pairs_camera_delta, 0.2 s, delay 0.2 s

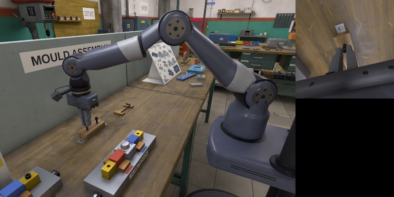R -238 92 670, 0 91 41, -89 -18 41, 11. Base. Camera 423, 1 -91 -41

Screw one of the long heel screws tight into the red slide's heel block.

position x=+1 y=-8 z=-4 grip=-11 | base forward=+0 left=+0 turn_left=+0.0
